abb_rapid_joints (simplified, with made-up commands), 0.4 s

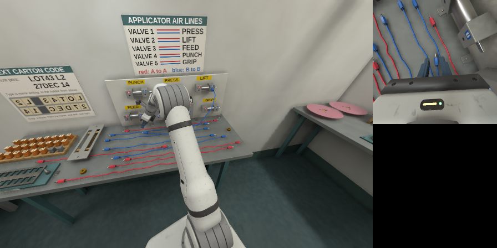R joints 5 36 83 34 49 -76, 734 34 82, 30 39 -87, 78 -63 -1, 26. Torso joints 375. Base. Head -29 37. Camera 0 108 601, 70 -39 -60, -49 -87 0
MoveAbsJ [5.1,36.3,83.0,33.6,48.8,-75.8], v10, fine, tool0;
g_MoveTo 26.5;
Set_torso [374.9];
Set_base [0.0,0.0,0.0];
Set_head [-29.1,37.0];

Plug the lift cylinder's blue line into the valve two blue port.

MoveAbsJ [5.1,37.7,84.4,35.2,46.5,-78.3], v60, fine, tool0;
Set_base [0.2,0.0,0.0];
